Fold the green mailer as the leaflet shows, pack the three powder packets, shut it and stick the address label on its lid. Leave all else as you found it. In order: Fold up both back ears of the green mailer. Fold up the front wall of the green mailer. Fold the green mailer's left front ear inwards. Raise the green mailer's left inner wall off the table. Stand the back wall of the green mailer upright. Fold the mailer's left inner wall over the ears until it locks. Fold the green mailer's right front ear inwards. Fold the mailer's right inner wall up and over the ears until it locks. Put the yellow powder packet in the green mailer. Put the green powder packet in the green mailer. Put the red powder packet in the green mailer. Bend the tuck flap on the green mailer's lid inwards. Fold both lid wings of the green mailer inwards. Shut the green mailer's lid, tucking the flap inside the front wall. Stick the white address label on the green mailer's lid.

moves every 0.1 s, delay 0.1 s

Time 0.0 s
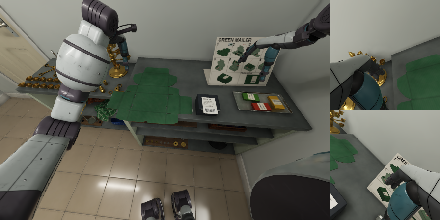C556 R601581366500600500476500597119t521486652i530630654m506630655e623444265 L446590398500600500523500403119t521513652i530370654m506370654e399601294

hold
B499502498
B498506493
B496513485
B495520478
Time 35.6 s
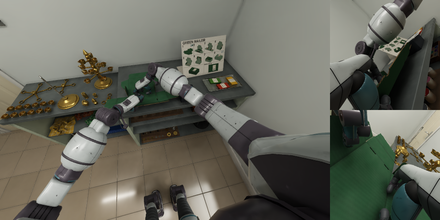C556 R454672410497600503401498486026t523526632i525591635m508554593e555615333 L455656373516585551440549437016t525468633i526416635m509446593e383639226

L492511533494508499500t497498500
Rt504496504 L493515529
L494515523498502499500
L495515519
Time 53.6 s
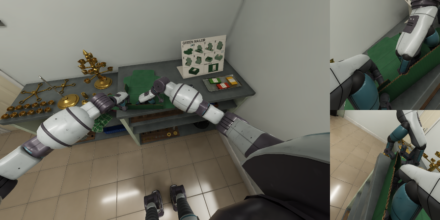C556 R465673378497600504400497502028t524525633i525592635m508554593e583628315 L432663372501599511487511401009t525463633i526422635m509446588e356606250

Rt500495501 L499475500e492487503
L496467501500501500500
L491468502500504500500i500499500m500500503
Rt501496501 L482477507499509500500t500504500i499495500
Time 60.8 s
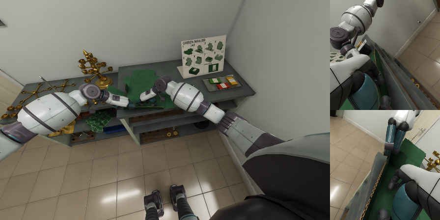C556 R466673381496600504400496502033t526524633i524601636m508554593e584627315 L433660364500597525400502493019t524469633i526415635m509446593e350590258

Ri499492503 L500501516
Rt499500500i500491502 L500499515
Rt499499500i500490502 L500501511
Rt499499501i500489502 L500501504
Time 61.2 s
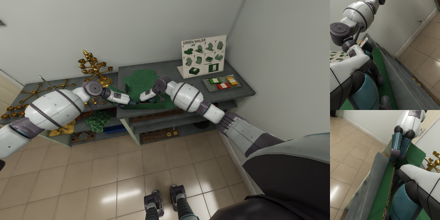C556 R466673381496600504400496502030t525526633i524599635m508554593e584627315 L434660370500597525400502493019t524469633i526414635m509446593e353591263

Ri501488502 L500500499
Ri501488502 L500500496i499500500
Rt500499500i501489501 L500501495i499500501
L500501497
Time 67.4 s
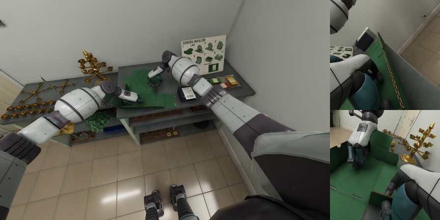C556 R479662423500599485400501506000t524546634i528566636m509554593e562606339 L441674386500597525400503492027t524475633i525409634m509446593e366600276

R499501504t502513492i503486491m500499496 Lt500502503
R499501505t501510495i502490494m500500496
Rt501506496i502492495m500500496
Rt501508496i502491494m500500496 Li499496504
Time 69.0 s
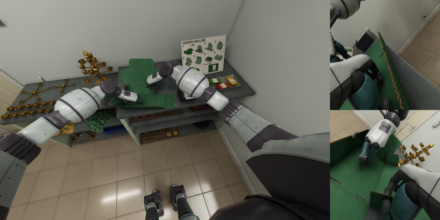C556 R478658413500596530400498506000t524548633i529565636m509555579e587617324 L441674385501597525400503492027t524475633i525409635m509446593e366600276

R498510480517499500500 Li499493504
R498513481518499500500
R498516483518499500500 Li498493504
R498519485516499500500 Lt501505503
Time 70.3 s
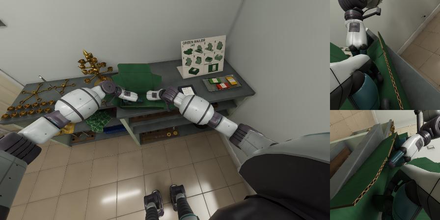C556 R478665400498570571400494504000t520547632i529565636m509555579e598632301 L441674386501597525400503492027t524474633i525409635m509446593e366600277

L501489501t501497500i501505500
R499511499 L501471501500501501500t500496500e491484502
L500455502t500500499i500501500e488478503
L494455502501501499500t500494498i501506498m500500498e488479500
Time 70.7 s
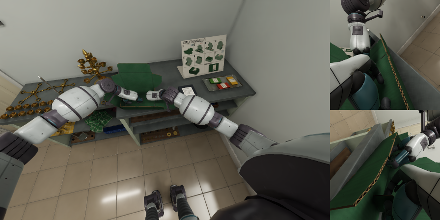C556 R478665399499570571400494504000t520547632i529565635m509555579e599632299 L442668384500597525400502493022t524472633i525414635m509446593e365597276

L486461504503501498500t500500499i500501500m499500500
L475463509506502498500t500501501i500501500m500500501
L468467510507502498500t500500501i500497501m500500501
L463470511507501497500
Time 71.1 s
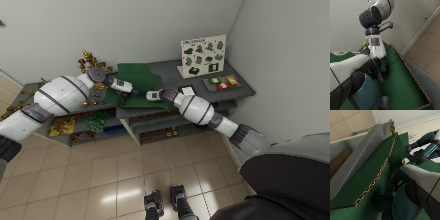C556 R478665399498570571400494504000t520547632i529565635m509555579e599632299 L435647387502595532400504495020t524471633i526416635m508446593e357588273

L461474511506501495500i500499500
L462479509502501493500
L466483506497501492500e496494499
L468489504492502490500e500494505
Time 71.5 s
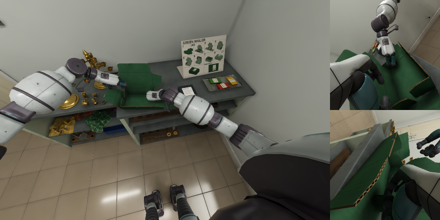C556 R478665399498570571400494504000t520547632i529565635m509555579e599632299 L421635391509592538401511497019t524469633i526414635m508446593e354586269

L467493502490502488500
L462497501492501488500
L456502500495501488500
L452509500498500488500
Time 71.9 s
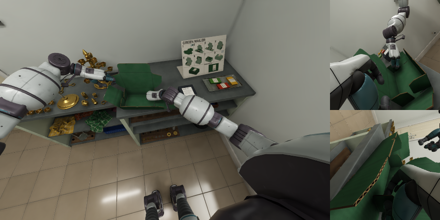C556 R478665399498570571400494504000t520547632i529565635m509555579e598632299 L406630392526593527404527497019t524469633i526414635m508446593e354585271

L454516500500500488500e506507504
L464529501500500491500e510509508
L476538501500500494500e514512511
L487540501499500496500e515513511
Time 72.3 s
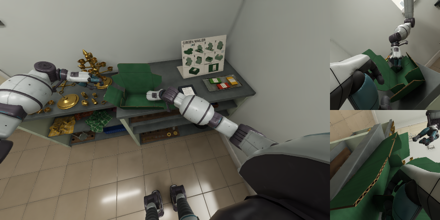C556 R478665399499570571400494504000t520547632i529565635m509555579e599632299 L388635392542587526410544498019t524469633i526414635m508446593e358588273

L492531501499499497500e513509510
L496519501e507505506
L498506501500500501500
hold
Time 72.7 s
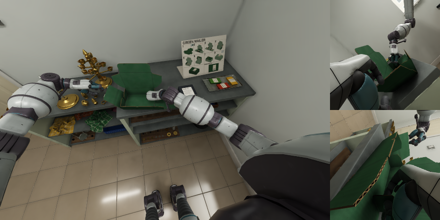C556 R478665399499570571400494504000t520547632i529565635m509555579e599632299 L384647392547584526413549497019t524469633i526414635m508446593e363593277

hold
hold
hold
L499503502
hold
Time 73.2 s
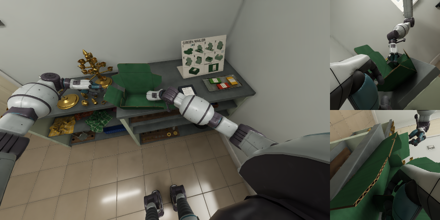C556 R478665399498570571400494504000t520547632i529565635m509555579e599632299 L384648392546585526412548497019t524469633i526414635m508446593e363592277

L500503502
hold
hold
L500503501
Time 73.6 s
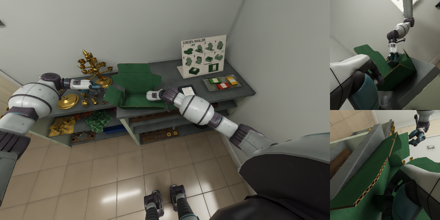C556 R478665399498570571400494504000t520547632i529565635m509555579e599632299 L384648392546585526412548497019t524469633i526414635m508446593e363592278

L503510501
L508517501
L515522501
L521521501500500498500
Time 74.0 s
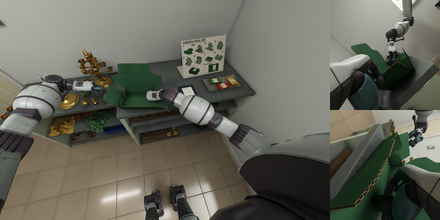C556 R478665399499570571400494504000t520547632i529565635m509555579e599632299 L386652392546585526412548497018t524469633i526416634m508446593e364594278

L531517501499500497500
L535506502500500495500i500499501
L534498501501500493500i500499501e503511493
L534500501500500492500e505511495
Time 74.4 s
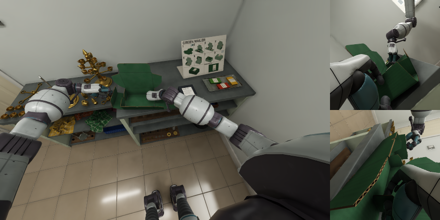C556 R478665399498570571400494504000t520547632i529565635m509555579e599632299 L399655392552582526416554497019t524469633i525414635m508446593e367600277

L533501501500500491500e508513497
L534502501500500492500e509515497
L534501502500500494500e508513496
L534502502500500496500e506511496
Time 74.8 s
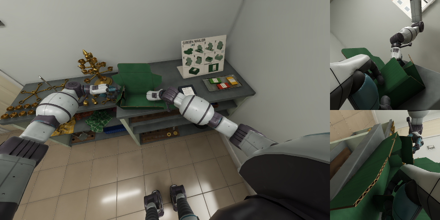C556 R478665399499570571400494504000t520547632i529565635m509555579e599632299 L414654392561575526423563497019t524469633i526414635m508446593e370605275

L533505502500500499500i499500501e505509496
L530507502500500503500e503506496
L520507502500500509500e496498497
L510508502500500515500i499499502e490490498
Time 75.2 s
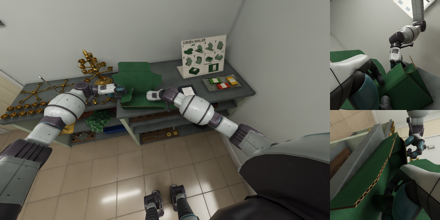C556 R478665399499570571400494504000t520547632i529565635m509555579e599632300 L426655392560576526422562497019t524469633i525415634m508446593e372608274

L506509502501500519500e487486498
L505512501501499520500i499498503e487486498
L504515501501499519500i499497504e488487498
L504518501502499519500i499496506
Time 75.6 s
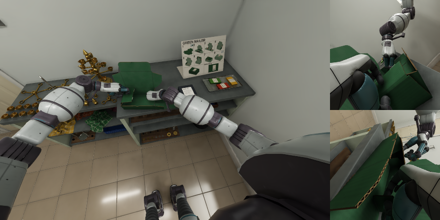C556 R478665400499570571400494504000t520547632i529564635m509555579e598632300 L426656393538588528409541497018t524469633i526416632m508446593e366602274

L505521501503499519500i498496507
L504524501503499520500i498495508
L503527500502500521500i498493509
L502531500502500521500i497490512
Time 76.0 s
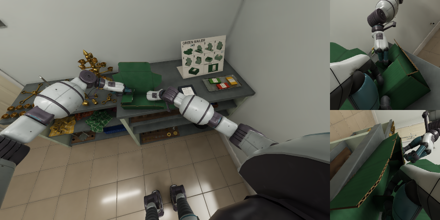C556 R478666400498570571400494504000t520547632i529564635m509555579e598632301 L427656394515593533401517497016t524469633i527420628m508446593e361596274

L501534499503500521500i496488513
L499537499503501520500i496484515e499493506
L498540499502501519500i496482515
L496542499501500517500i495480515
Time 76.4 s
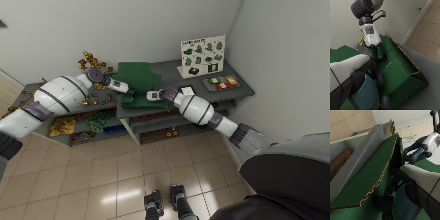C556 R478666401498570571400494503000t519547632i529564635m509555579e598632302 L427655395493593537400494497014t524469633i528425627m508446593e359589278

R498505505499500500500 L497505505499500497500i495478515
Li495475515
Li496476510
Li496479508
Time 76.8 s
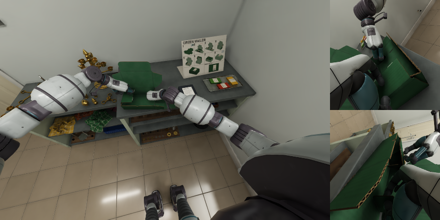C556 R479665399498571571400494504000t520546632i529564635m509555579e600632300 L428653393496593535400497497017t524469633i526418635m508446593e360587276

Li497481507
Li497483505
hold
Li498487504
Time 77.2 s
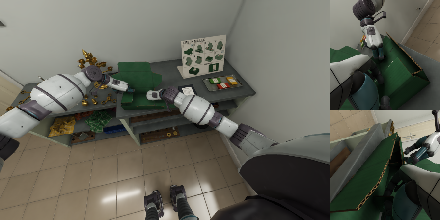C556 R478665400498570571400494504000t520546632i529564635m509555579e599632300 L427652394495593537400496497021t524469633i524411637m508446593e359587276

Li498489504
Li498491503
Li498492503
Li498492503
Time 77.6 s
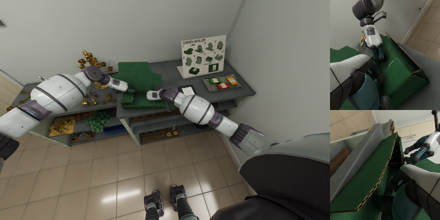C556 R478665400498570571400494504000t520546632i529564635m509555579e599632300 L427652394495593537400496497021t524469633i524410637m508446593e359587276

Li499493503
Li499494503
hold
Li499495504
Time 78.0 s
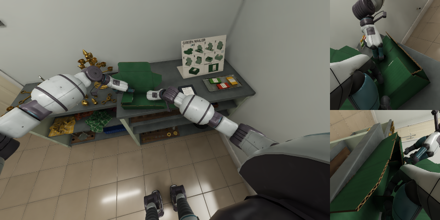C556 R478665400498570571400494504000t520546632i529564635m509555579e599632300 L427653394495593537400496497021t524469633i525411636m508446593e359587277

L500513501i499495504
Li499496504
Li499496504
Li499496504
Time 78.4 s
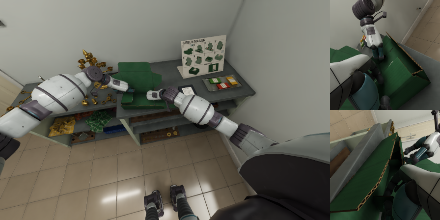C556 R478665400498570571400494504000t520546632i529564635m509555579e599632300 L427653394495593537400496497020t524469633i525412636m508446593e359587277

hold
Li499496503
Li499497503
hold
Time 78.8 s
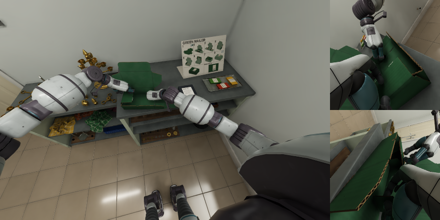C556 R478665400498570571400494504000t520546632i529564635m509555579e599632300 L427653394495593537400496497020t524469633i525413636m508446593e359587277

hold
R499504501 L497515500497500496500
R499503501 L495516499494500489500i499497503
R499502501 L495517499493500486500i499498503
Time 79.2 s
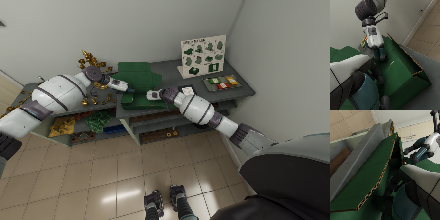C556 R478665400498571571400494504000t520546632i529564635m509555579e599632300 L427653394500594535400502497019t524469633i525413635m508446593e359588277

R499501501500500499500 L495518498494500486500
R499500501 L496518497495500486500
R499499501t504513494i501488493 L496519497497500486500i500500503
R499498501t501504498i500496498 L497519497499501486500i500502502e511518496
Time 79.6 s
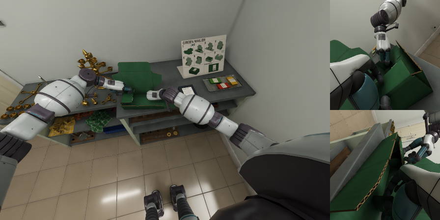C556 R478665400498571571400494504000t520546633i529564635m509555579e599632300 L427655394523593527403525496021t524469633i525411636m508446593e363595275

R499498501t499500500i500501500 L497519497500501486500i500503502e512518497
R499498501t500499500 L498519497500500486500i500504501e514520497
R499500498t500501499i500499499 L498519498500500486500i501506500e514521498
R500493491t501501499i500499499 L498516498500500492500i501509499
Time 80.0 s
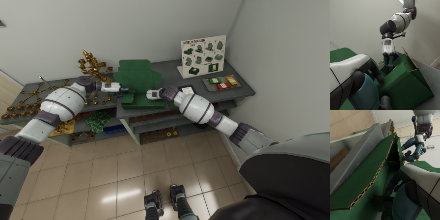C556 R478664400498570571400494504000t520545633i529566636m509555579e599632301 L427657394545585527412548496022t524469633i524407638m508446593e367603274

R500484484t500499499i500501499 Li502511498
R500475478t501494500i500506500m500500501 Li502513498
R500473474t502490500i498513500m500499506 Li503515497
R500474477499502502500t503488502i498514500m500498509 Li503516496
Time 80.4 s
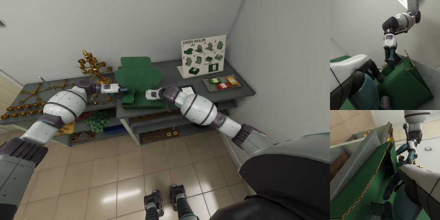C556 R478655392498570571400494503000t520542633i529569635m509555580e601632299 L427657394550582527415553496024t524470633i524406638m508446593e369605274

R500478481497504504500t502489502i497513500m500499509 Li503517495
R500483486496506505500t502489502i498511500m500500507 Lt500499499i503519494
R500486490496508507500t501490502i498510500m500501505 L497511498500501502500t500498499i504520493
R500490494495510508500t498490507i498510502 L497511498i504520493
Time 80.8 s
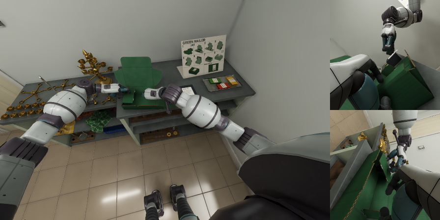C556 R479646384498573568401488511022t523527635i526586635m509554590e602633295 L427657394550582527415553496024t524471633i524408637m508446593e369605274

R500492497495511509500t496490512i497510508 Li504521493
R499495499495511510500t498491514i497510513 Lt500496499i504521493
R499497501494512511500t501491511i498510516 Li504521493
R499499503494513512500t503488507i499509511 Li504522492
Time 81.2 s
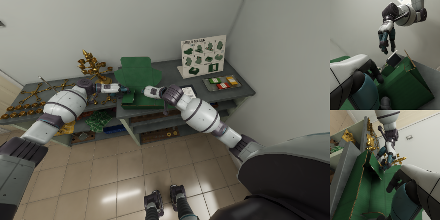C556 R479642382497578562407475527042t520515649i522600647m509554592e597639288 L428657394550582527415553496023t524471633i525410636m508446593e369605274

R500500504494514512500t502488503i500510505 Lt500495499
R500501505494514511500t501490501i500510501 Li504522492
R499501504494514510500t500489500i500511500 Lt500494498
R499501503494514510500t499489500i500511500 Lt500494499
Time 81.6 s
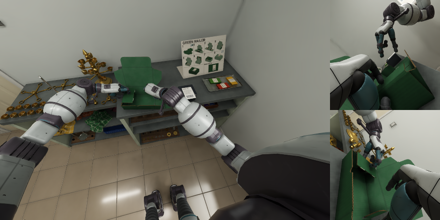C556 R479642383494583555421463548062t523501654i521613655m509554592e588647279 L427657394550582527415553496022t524471633i525413635m508446593e369605274

R499500502494514510500t499488499 Li504521493
R499499501495513508500t499491498i500509499
R499497500495513507500
R499497498494514507500t500498499e474508486 Li504521493
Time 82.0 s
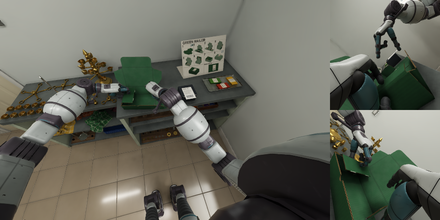C556 R479641383492587549438457566082t522488652i521626654m509554592e576653270 L427657394550582527415553496021t524471633i525414635m508446593e369605274

R498497498494515508500e482504494
R498498499494515507500t500501500e491500502
R498499500493515507500e496498509
R499498501493515507500e498497513
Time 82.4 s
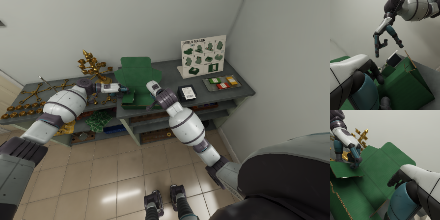C556 R479640382491590542460458581083t522487652i521628653m509554592e568655267 L427657394550582527415553496021t524471634i526414635m508446593e369605275

R498499500493516507500e499497515 Lt501495499
R498500500493515506500e496497514
R498500500493514506500e493497512
R499501500493514506500e494497511
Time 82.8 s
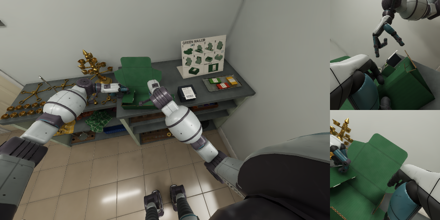C556 R479639381490593535484464592083t522487652i521628653m509554592e567654272 L427657394550582527415553496021t524471634i526414635m508446593e369605274

R499501500494513505500e496497513
R499503501495511504500e500496514 Li503520493
R498504501496509503500e502495513
R498504501497507503500e499497507
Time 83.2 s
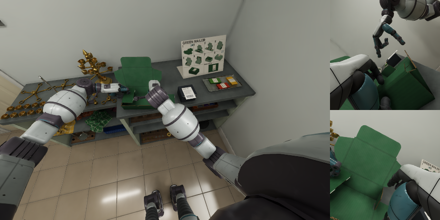C556 R479640380488595529504471596083t522487652i521628653m509554592e566653277 L427657394550582527415553496021t523471634i525414635m508446593e369605275

R499506501497505502500
R499508501498503501500
R499507502
R499509501
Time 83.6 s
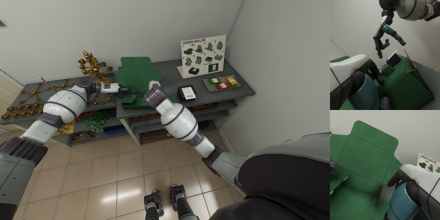C556 R479642380486595527511474596083t522487652i521628653m509554592e565652278 L427657394550582527415552496021t523471634i525415635m508446593e369605275

R499509501
hold
R498502502
Li503519494
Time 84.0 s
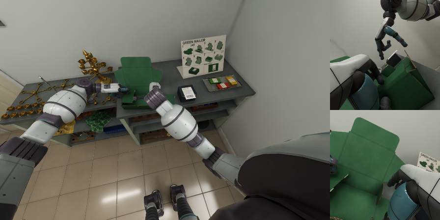C556 R479644380487595527511474596083t522487652i521628653m509554592e565653277 L427657394550582527415552496021t524471634i525415635m508446593e369605275

hold
Lt502495498
hold
hold
R498502501
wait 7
R499503501500499499500 Lt503495499
R499505501
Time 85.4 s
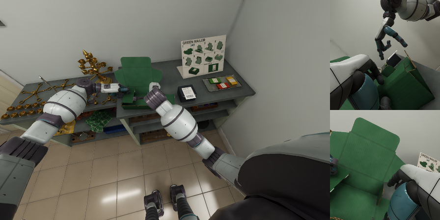C556 R479644380487595527511474596083t522487652i521628653m509554592e565653277 L427657394550582527415553497021t524471634i525414635m508446593e369605275

Li503519495
hold
hold
Li503518494
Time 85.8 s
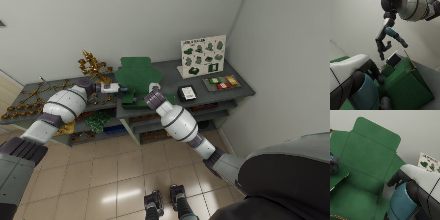C556 R479645380487595527510474596083t522487652i521628653m509554592e565653277 L427657394550582527415552497020t524471633i525414635m508446593e369605275

hold
hold
hold
hold
hold
Li503517494
hold
hold
hold
hold
hold
hold
hold
hold
hold
Li502516494
hold
Lt502494498
hold
hold
hold
hold
hold
hold
hold
hold
hold
hold
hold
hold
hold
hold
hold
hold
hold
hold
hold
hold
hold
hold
Li503517495
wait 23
Lt503494498
R498505503t499502501i500498501
R496514507500498499500t499499500i500502500
R495519513498497499500
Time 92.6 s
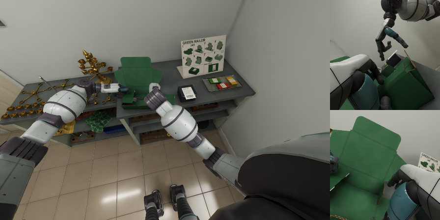C556 R479646381487595527510474596082t521488652i521627654m509554592e565653277 L427657394550582527415553497020t524470633i525414635m508446593e369605275

R497514519495498499500
R499507519493500500500t500499500 Lt502494499
R499505513493501500500
R499505506494500501500t501507502i500498501e496497509
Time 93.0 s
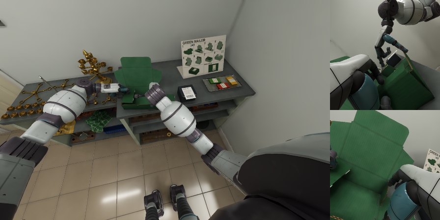C556 R478651387487597519507481598089t521482650i521629653m509554593e564652281 L427657394550582527415553497020t525470633i525414635m508446593e369605275

R500505501495500500500t501509503e500499505 L498514499
R500504499497501500500t502506502i500491502e501499502
R499504499498501500500t501508502i500499500e504498504
R500504499498501500500t500516504i500492503m500500499e506498505 Lt501494498
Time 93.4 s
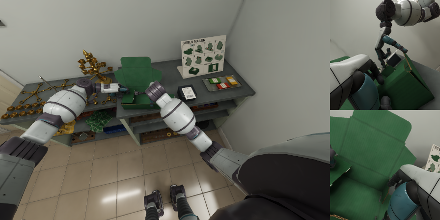C556 R478652386487598513508488599083t521486652i521625654m509554593e562651284 L427657394550582527415553496020t525470633i525414635m508446593e369605275

R500505499497501500500t501525505i501484504m500499496e502499503
R499505500497501500500t501533504i501472505e499500501
R499506500497501500500t501529503i501471505m500500496
R500506501497501500500t502527500i501478502m500500496 Li502514496
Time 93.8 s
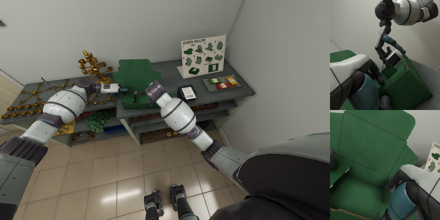C556 R478653385487599511509490599053t520507656i522607658m509553589e564650285 L427657394549583527415552496017t525469632i526417634m508446593e369605275

Rt502517498i501489500m500500496 Li502513497
Rm500500496 Li502512497
Rt502508498m500500496 Li502512497
Rt501474497i498527496m500500503 Lt499496499i501511497
